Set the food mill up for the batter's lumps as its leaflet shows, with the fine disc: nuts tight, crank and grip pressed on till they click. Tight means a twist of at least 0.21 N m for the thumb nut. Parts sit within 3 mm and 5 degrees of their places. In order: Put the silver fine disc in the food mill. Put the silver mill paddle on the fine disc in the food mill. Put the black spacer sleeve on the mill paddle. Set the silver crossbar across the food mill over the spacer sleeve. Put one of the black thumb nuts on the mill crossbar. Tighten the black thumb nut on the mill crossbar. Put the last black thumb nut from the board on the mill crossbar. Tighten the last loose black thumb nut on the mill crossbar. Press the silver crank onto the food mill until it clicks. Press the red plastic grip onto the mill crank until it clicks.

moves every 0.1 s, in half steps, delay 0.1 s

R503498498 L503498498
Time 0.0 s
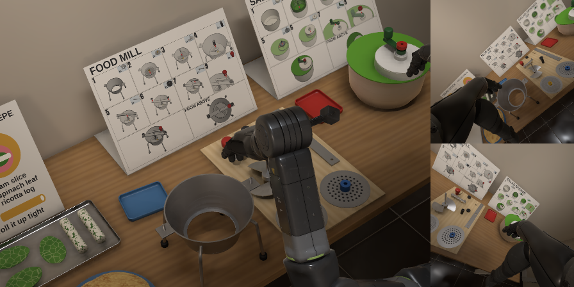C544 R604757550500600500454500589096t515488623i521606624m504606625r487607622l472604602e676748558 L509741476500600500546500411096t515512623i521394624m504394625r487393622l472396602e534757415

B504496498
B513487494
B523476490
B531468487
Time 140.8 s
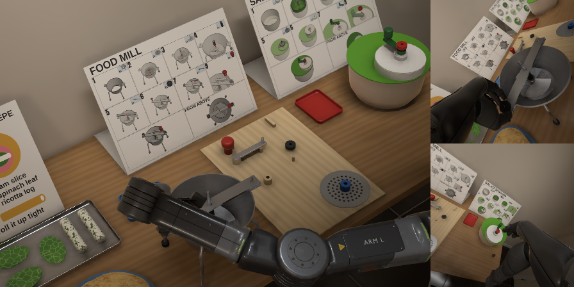C544 R617728576500600500459500591096t515488623i521606624m504606625r487607622l472604602e694719572 L458792490499600500499500400026t518473624i521429626m504436625r488438622l472436610e525763442

Lt498507500i500499499m500491500r500490500l500490500
Lt498501500m500498500
hold
hold
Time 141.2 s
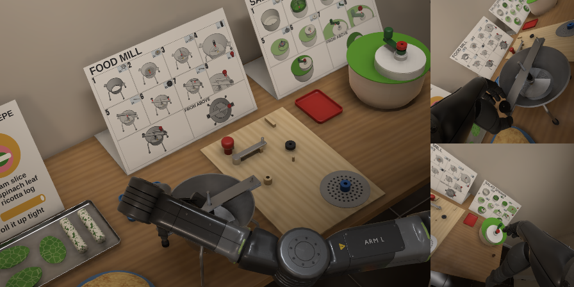C544 R617728576500600500459500591096t515488623i521606624m504606625r487607622l472604602e694719572 L458793490500600500499500400042t516482624i521426625m504425625r488426622l472424610e525763443

hold
L504484500
L507470503i500499500m500499500r500499500
L518452517500498500500
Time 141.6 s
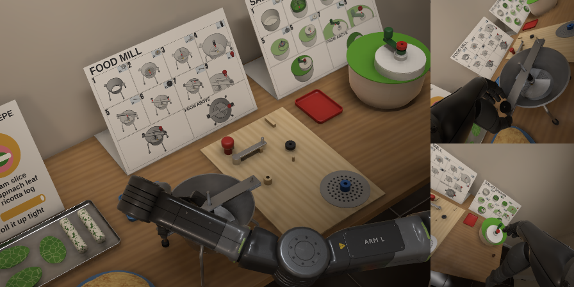C544 R617728576500600500459500591096t515488623i521606624m504606625r487607622l472604602e694719572 L459791490500600500499500400040t515481624i521426625m504426625r488425622l472423610e525763443

L532440534500496500500t500502500i500498500m500498500r500498500l500498499
L549446557500492500500
L560462572500490500500l500499500
L567474581500490500500
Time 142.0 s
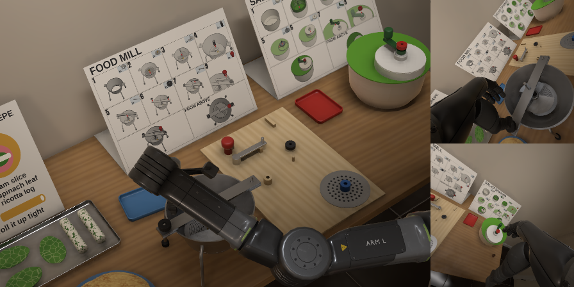C544 R617728576500600500459500591096t515488623i521606624m504606625r487607622l472604602e694719572 L464781497500600500502500400043t515482624i521424625m504424625r488424622l472422609e525762442

L567486581500490500500
L566498582500490500500
L567508584502490499500
L566520579502490499500
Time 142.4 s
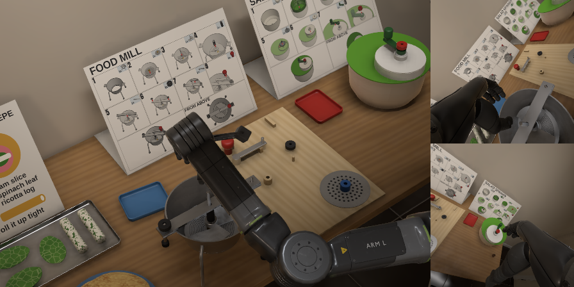C544 R617728576500600500459500591096t515488623i521606624m504606625r487607622l472604602e694719572 L480779518499600499510499401044t515483624i521424625m504424625r488423622l472421609e525763441

L565530577502490499500
L563536577502490499500e500492512
L563540577500492500500
L562540575501492502500
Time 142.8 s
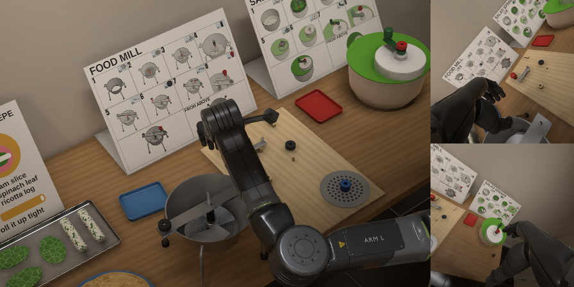C544 R617728576500600500459500591096t515488623i521606624m504606625r487607622l472604602e694719572 L493786535500600500518500402044t515483624i521424625m504424625r488423622l472422609e525763444

L562544575502490499500
L561544573502490499500
L561546573500492500500e496484544
L561546573501492502500e497478553
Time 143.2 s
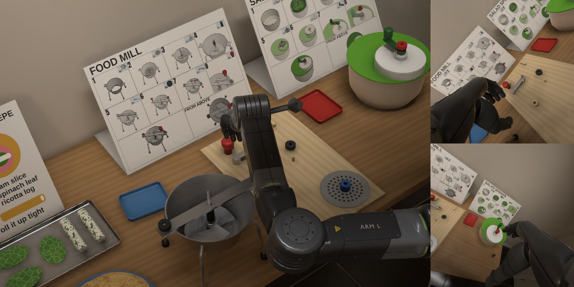C544 R617728576500600500459500591096t515488623i521606624m504606625r487607622l472604602e694719572 L506796551500600499524499403044t515483624i521424625m504424625r488423622l472422609e524760451

L560544572501490502500
L561546573503490501500
L561546573502490499500
L560546572500492500500
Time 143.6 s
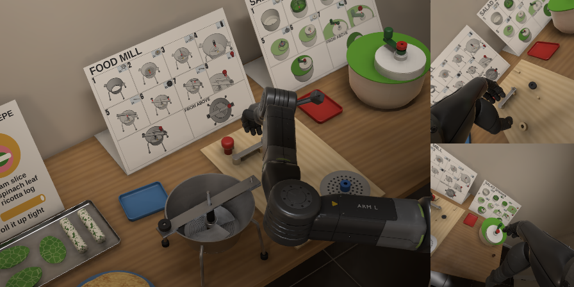C544 R617728576500600500459500591096t515488623i521606624m504606625r487607622l472604602e694719572 L518807568500600500531500405044t515483624i521424625m504424625r488423622l472422609e523756464

L557546571501492502500e512490582
L555546567501490502500e514490581
L549540557502492499500
L533534536502496499500
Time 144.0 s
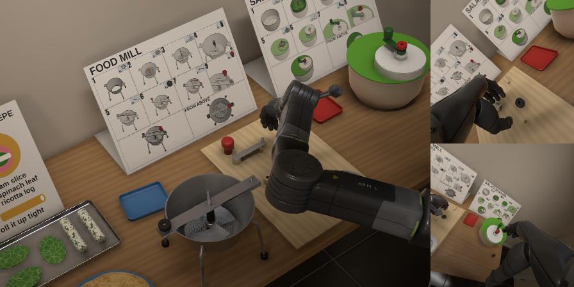C544 R617728576500600500459500591096t515488623i521606624m504606625r487607622l472604602e693719572 L530817583500600499537499407044t515483624i521424625m504424625r488423622l472422609e525754481

L517524516
L505512504
hold
hold
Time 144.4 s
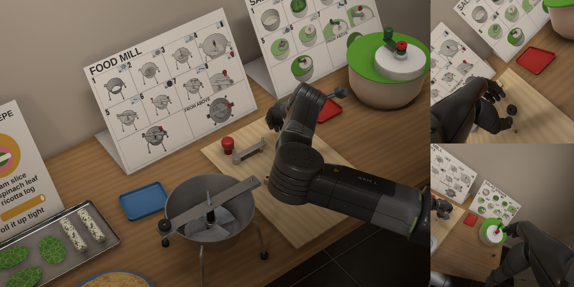C544 R617728576500600500459500591096t515488623i521606624m504606625r487607622l472604602e693719572 L532822586500600500538500408044t515483624i521424625m504424625r488423622l472422609e527756488

hold
L503508498t500497500r500501500l500501500
L503520498t501492499i499503500m500501500r500502500l500502500
L502530499t500498500i499500500m501500500
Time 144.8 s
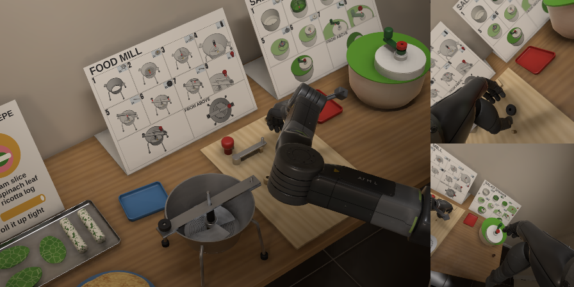C544 R617728576500600500459500591096t515488623i521606624m504606625r487607622l472604602e693719572 L533824586500600500538500408043t515481624i521424625m504424625r488424622l472422609e527756488

L502534499t500495499i500503500m500502500
L502532499t500503500i500501500
L502524499i500501500
hold
